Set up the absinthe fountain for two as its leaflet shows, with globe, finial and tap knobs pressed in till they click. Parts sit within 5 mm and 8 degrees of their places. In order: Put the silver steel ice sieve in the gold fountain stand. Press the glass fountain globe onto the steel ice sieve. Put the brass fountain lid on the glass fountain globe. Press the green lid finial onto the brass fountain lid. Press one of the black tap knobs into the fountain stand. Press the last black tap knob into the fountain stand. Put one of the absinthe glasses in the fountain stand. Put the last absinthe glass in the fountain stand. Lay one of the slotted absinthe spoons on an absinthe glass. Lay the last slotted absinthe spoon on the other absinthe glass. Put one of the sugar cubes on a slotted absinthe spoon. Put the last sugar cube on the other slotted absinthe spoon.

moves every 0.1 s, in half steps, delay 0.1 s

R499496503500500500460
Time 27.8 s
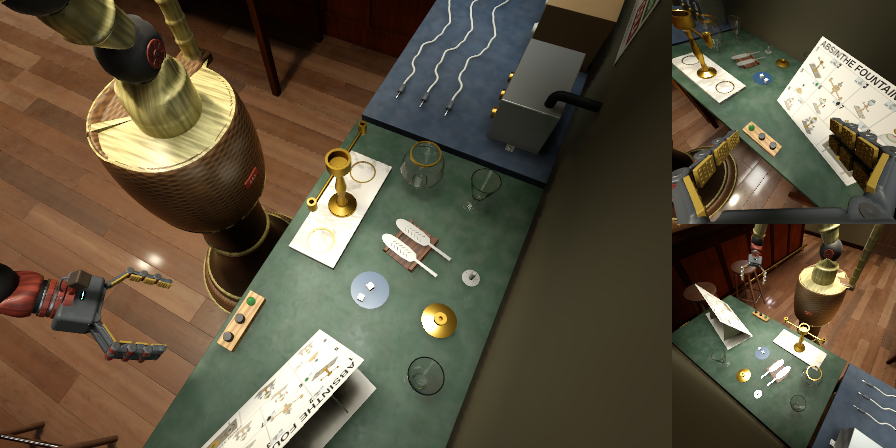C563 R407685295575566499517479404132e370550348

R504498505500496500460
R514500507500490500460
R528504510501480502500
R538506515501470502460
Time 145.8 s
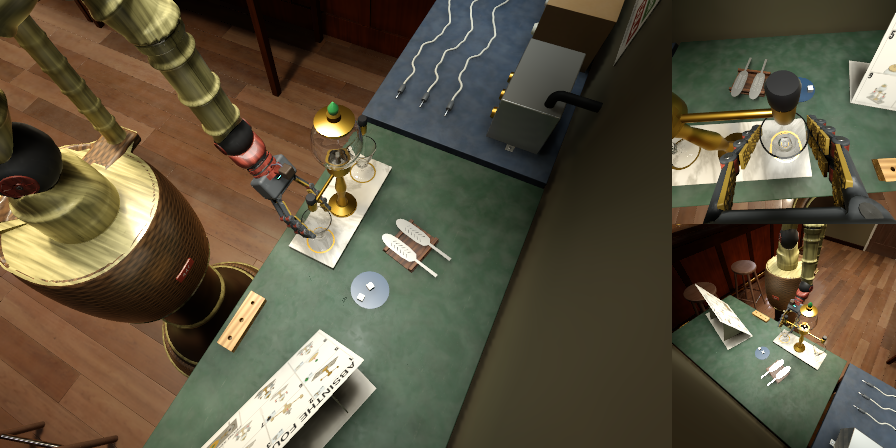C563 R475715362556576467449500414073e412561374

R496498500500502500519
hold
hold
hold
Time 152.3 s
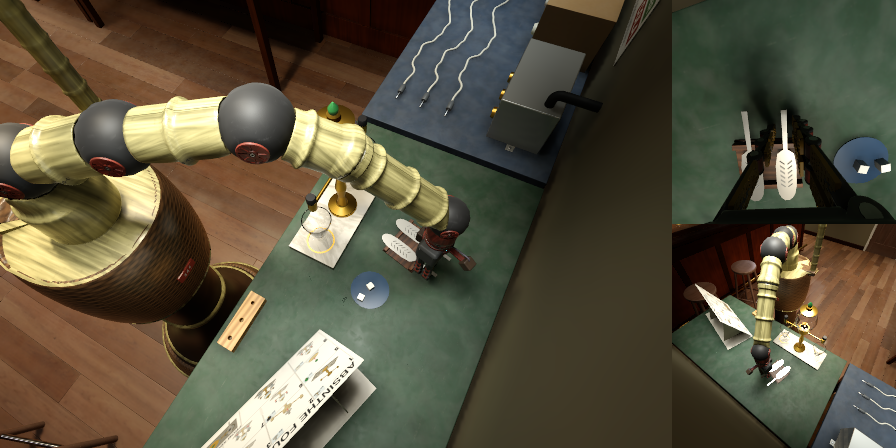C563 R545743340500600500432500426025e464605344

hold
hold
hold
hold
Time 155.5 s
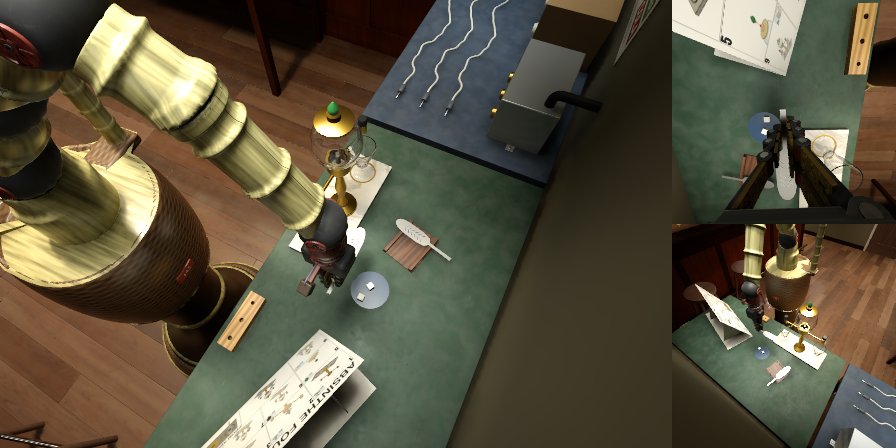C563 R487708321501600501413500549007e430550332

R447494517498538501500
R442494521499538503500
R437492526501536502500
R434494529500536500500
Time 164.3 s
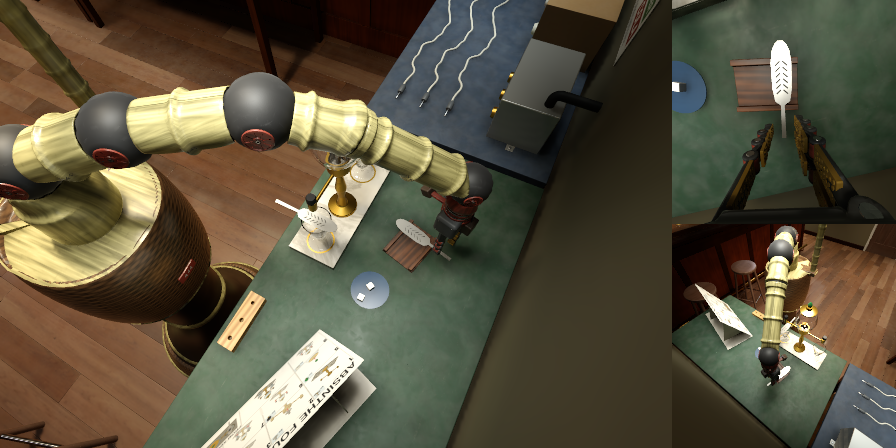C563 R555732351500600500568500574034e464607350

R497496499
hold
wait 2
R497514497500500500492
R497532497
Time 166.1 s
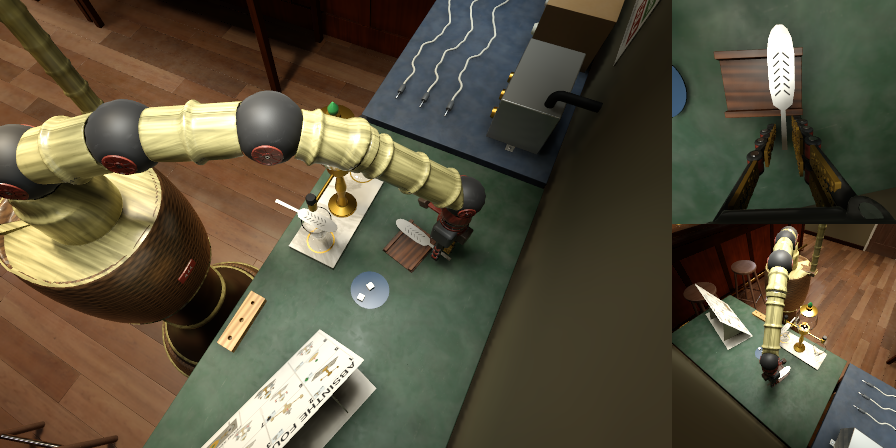C563 R555743351500600500568500574024e465616350

hold
hold
hold
hold
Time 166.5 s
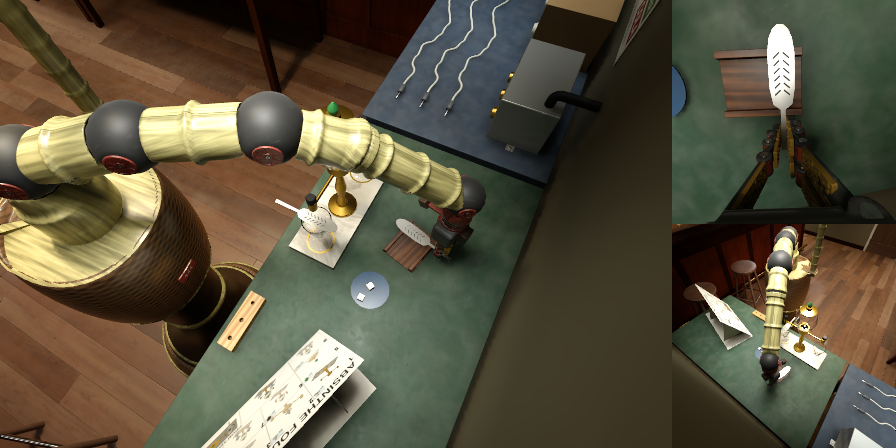C563 R555744351500600500568500574007e465616350

hold
hold
hold
R497474499
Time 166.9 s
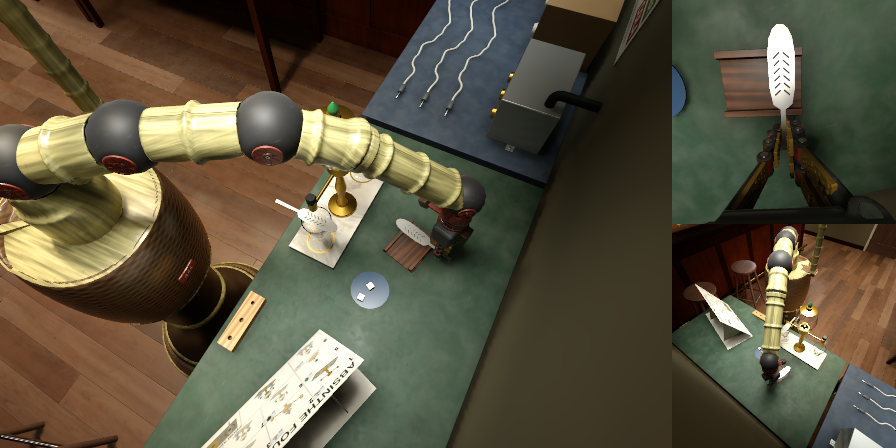C563 R555744351500600500568500574007e465616350

R495454498
R488432492500494500500
R472430483501484502500
R462436475501474502500
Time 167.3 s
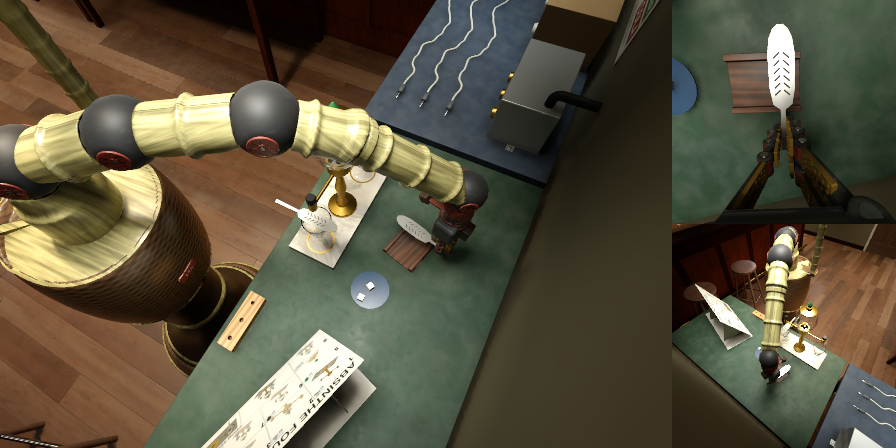C563 R554734350501600499565500576007e463604349

R450452468501466502500
R446464463500462500500
R446464462500462500500
R446462463501462502500
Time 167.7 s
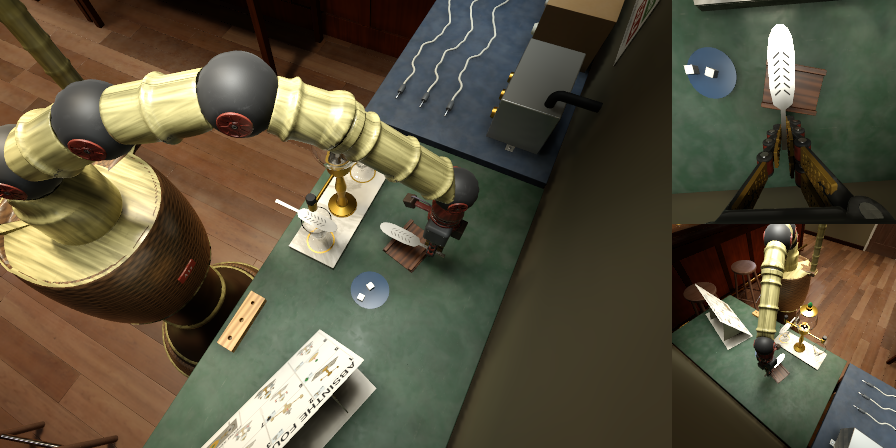C563 R544725343501600500545499589007e458590345

R447462465499462503500
R446464463498462501500
R447464465500462500500
R445464466501462502500
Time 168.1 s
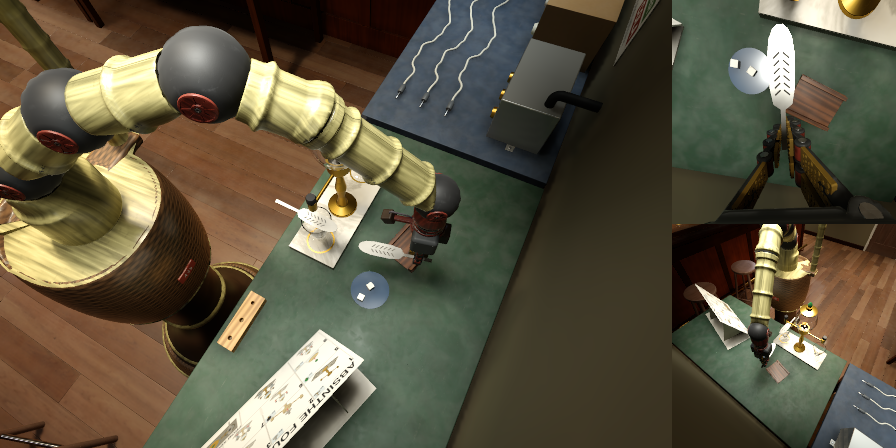C563 R535719336501600500522500598007e453581342

R443462467501464502500
R439464473498464501500
R438466480498462501500
R433468488500462500500
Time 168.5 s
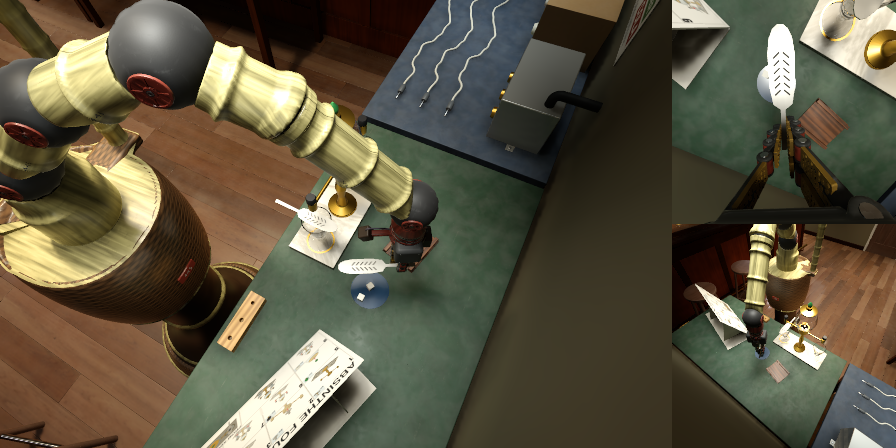C563 R524712330502600500495500600007e446570339

R429470494501462502500e472460494
R423472501501462502500e470458499
R419472507500462500500e467458503
R412478516500464500500e463460509
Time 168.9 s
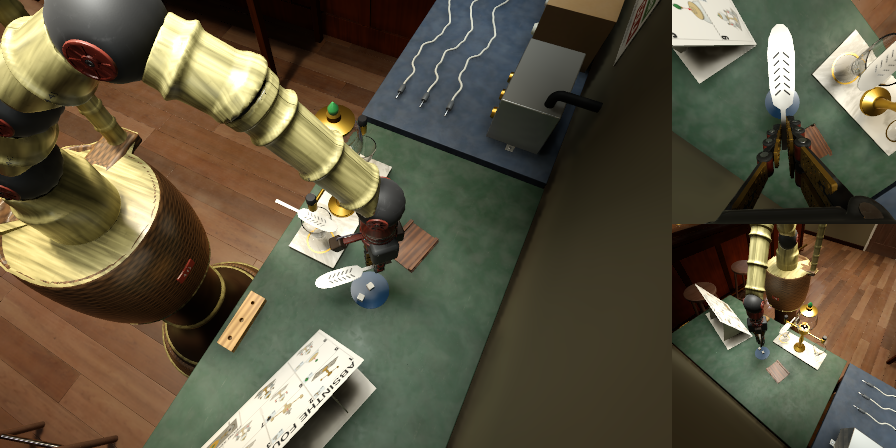C563 R510706329502600500467500595007e438559338

R408476524500464500500e460460512
R401478533501462502500e459462517
R398480541501462502500e457464522
R398484548501466502500e458466524
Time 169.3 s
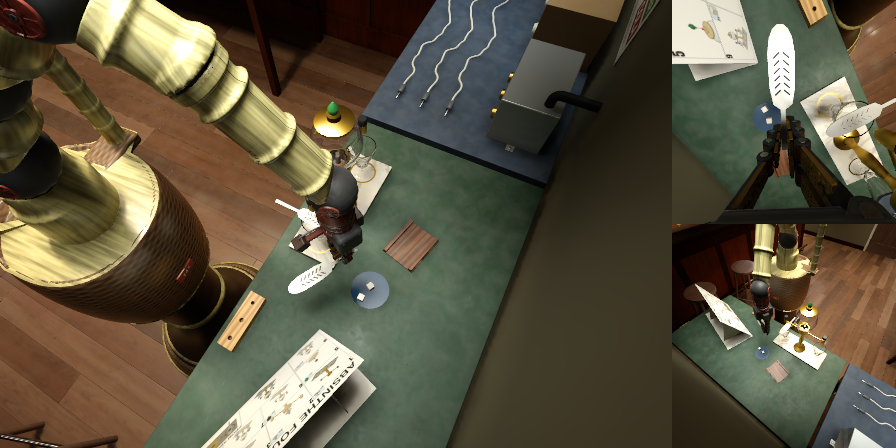C563 R488702335502600501440501580007e424546342

R400486551501468502500
R402488557501466502500
R406490560501466502500
R412492564501464502500
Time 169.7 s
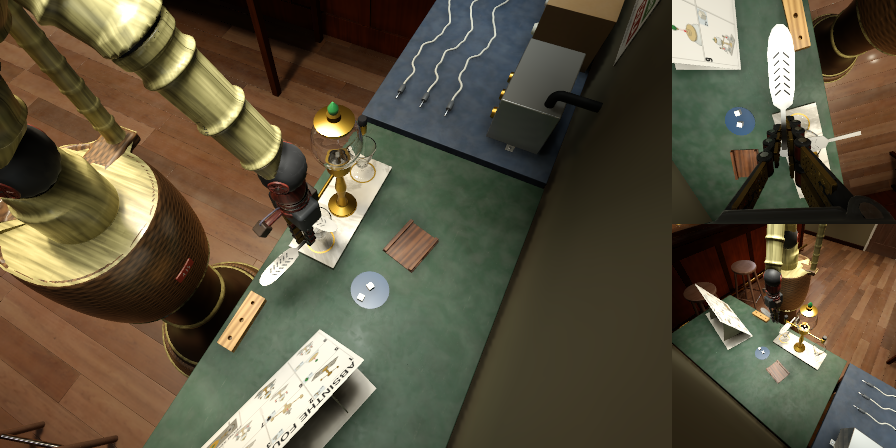C563 R470700344502600501424501566007e416540346

R419492567503464501500
R429494570503462501500
R442494569501462502500
R455496570501462502500
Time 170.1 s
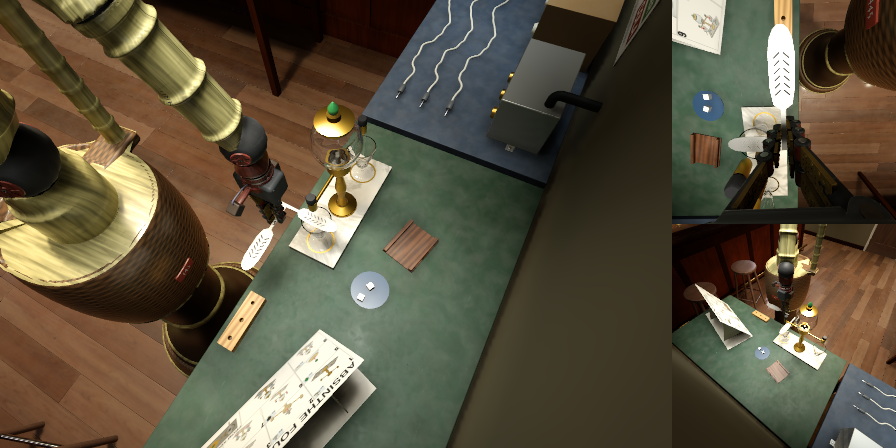C563 R453699359502600501410501543007e407535354

R466498570503462501500
R477500570503462501500
R485500569503464501500
R495500569503462501500
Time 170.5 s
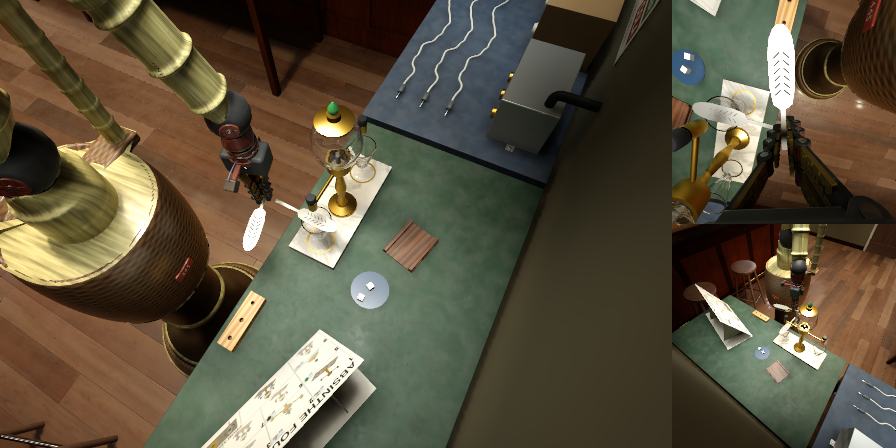C563 R446699373501600501401500517007e403535362

R504500569502462499500
R513502570500462500500
R520504572500462500500
R524504570502462499500
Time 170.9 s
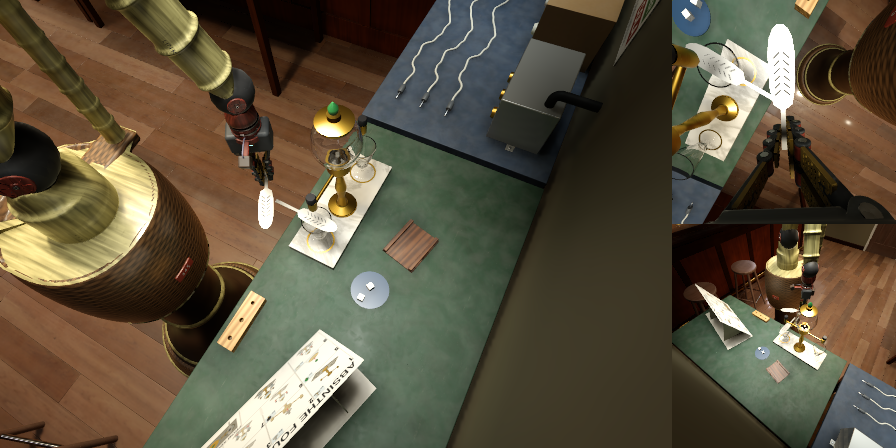C563 R447700390500600501401500486007e405537372

R524504570502462499500
R523504568502464499500
R523504568500464500500
R523504568502462499500
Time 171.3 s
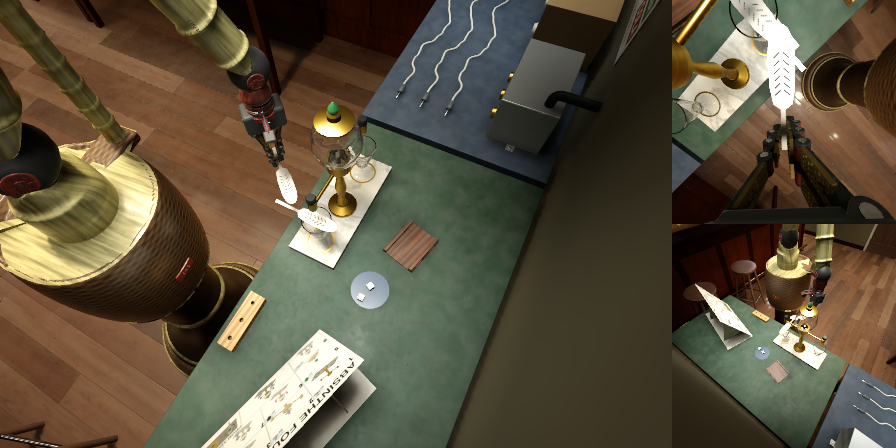C563 R451702403499600500407500463007e407540379

R524504570502462499500
R523504568502462499500
R523504568502462499500
R523504568502462499500
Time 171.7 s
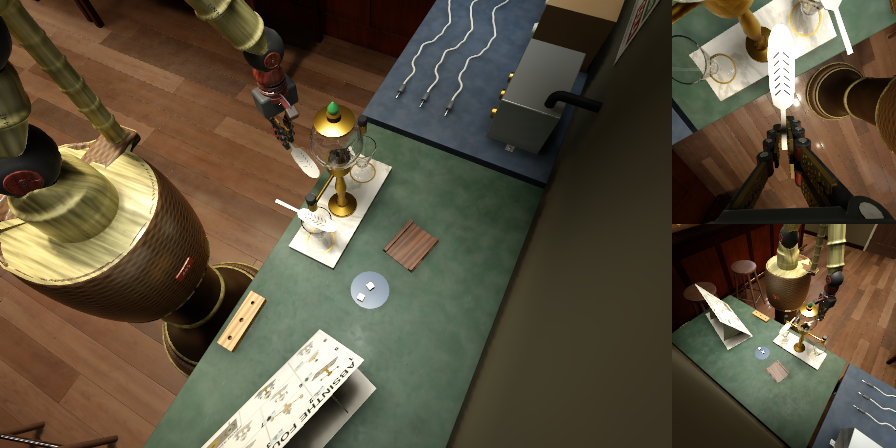C563 R457703418499600500421499439007e411545387

R523504568500462500500
R530504563501464497500
R540506551501466497500
R554508521502476499500
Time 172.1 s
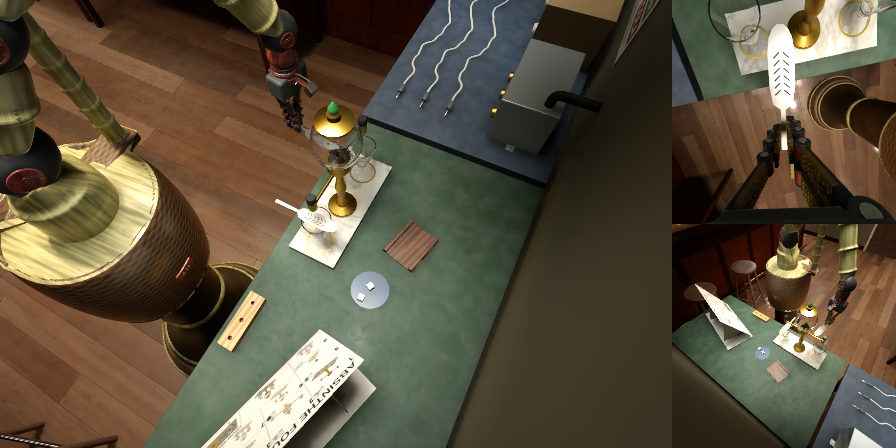C563 R464705434500600500443499418007e415552396

R565510491502486499500
R564508472
R554504467
R535500475
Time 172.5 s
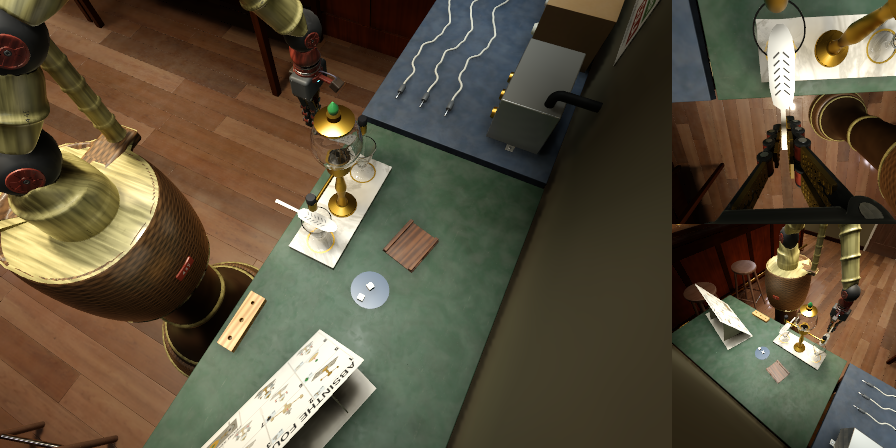C563 R476708433499600500451500413007e421556395

R520500485
R509498494
R503496497
hold
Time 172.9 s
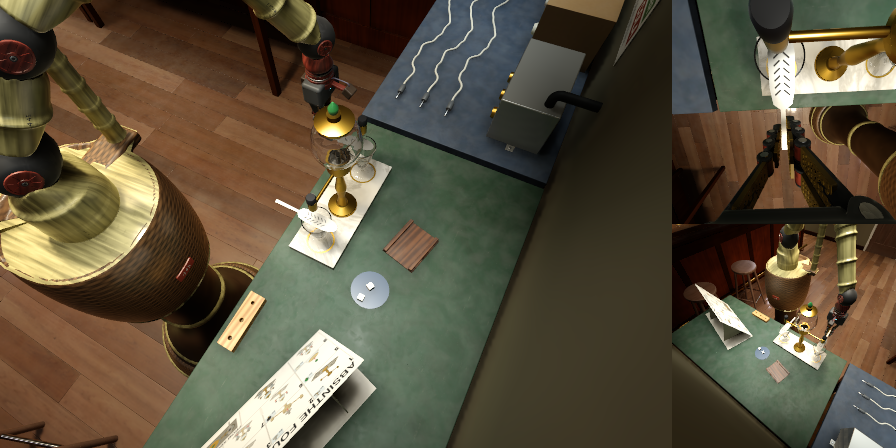C563 R481709429500600500451500413007e424558393

hold
R497496499
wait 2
R508500493
R521506487500498500500
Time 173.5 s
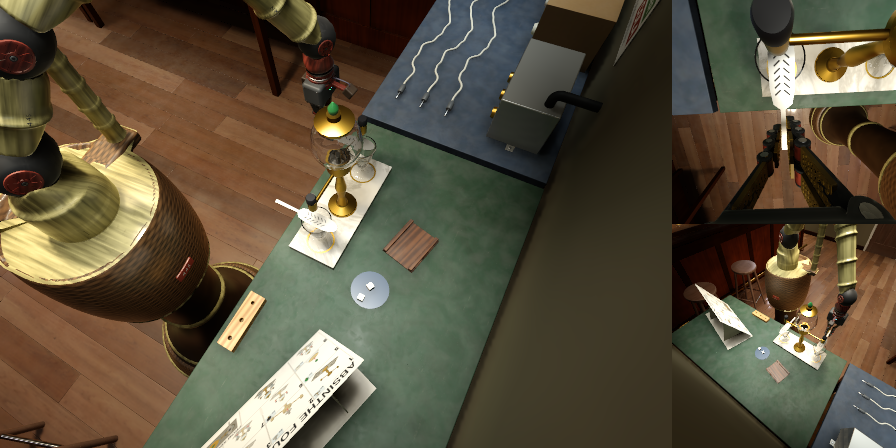C563 R482709429500600500451500413007e424558393

R524510484
R518512486499498498500
R508512493
R499510498
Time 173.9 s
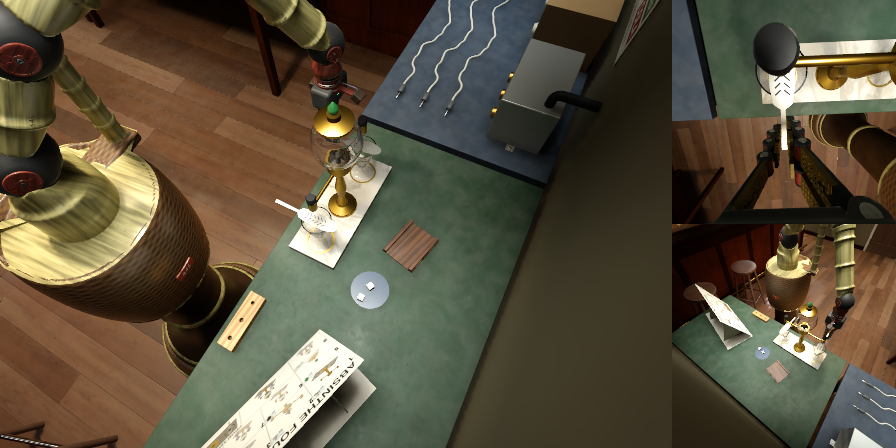C563 R487711427500600500452500412007e428561392

R496504500500500500500
hold
R497498499
hold
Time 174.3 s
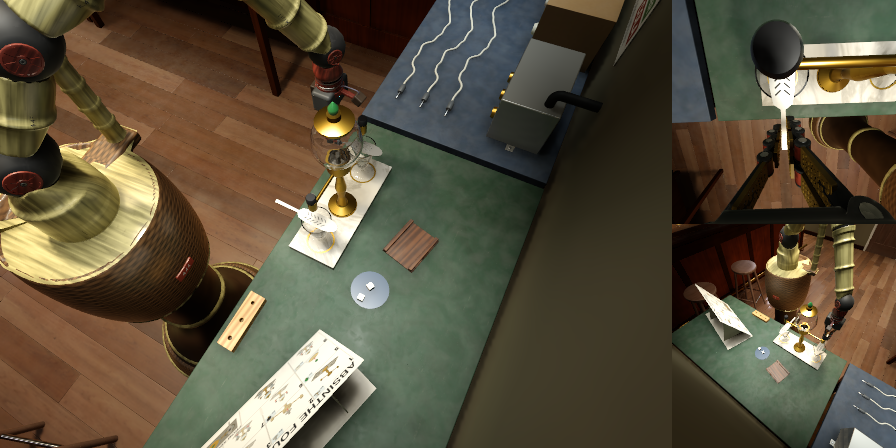C563 R487713427500600500452500412007e428562393

R497498499500500500515
hold
hold
hold
hold
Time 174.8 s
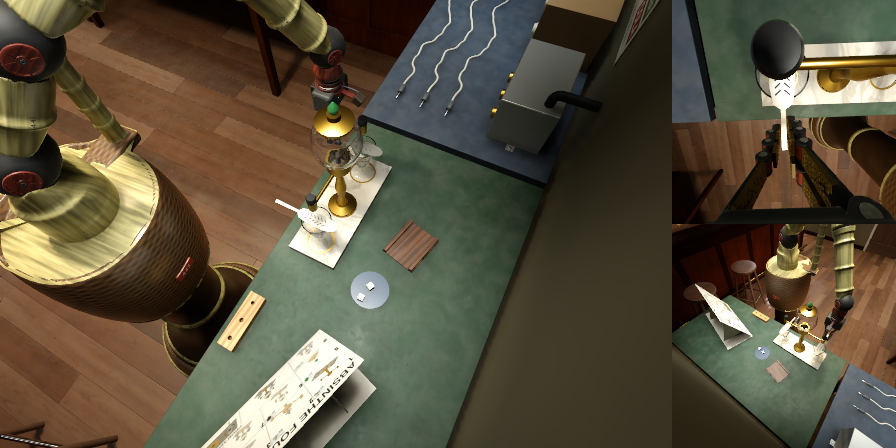C563 R487713427500600500452500412013e428562393

hold
hold
hold
R497476499
R492454497499500498514
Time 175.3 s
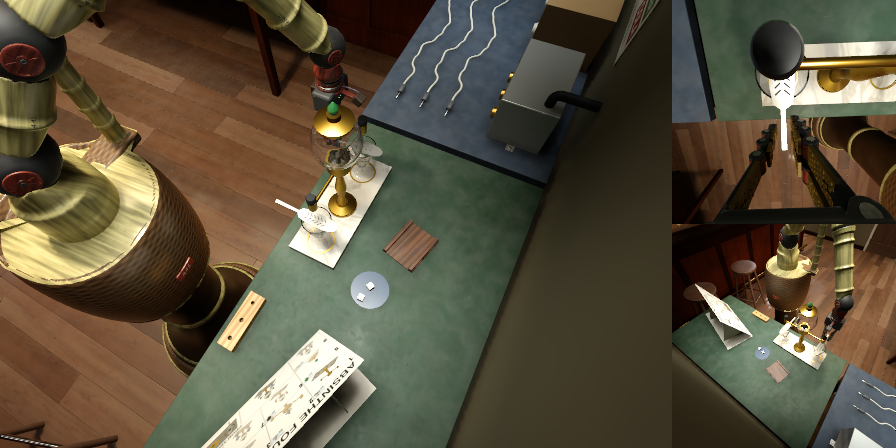C563 R487713427500600500452500412022e428562392

R467442488498498494500
R436446474494498491500
R410456463492496486500
R401466454491496482500
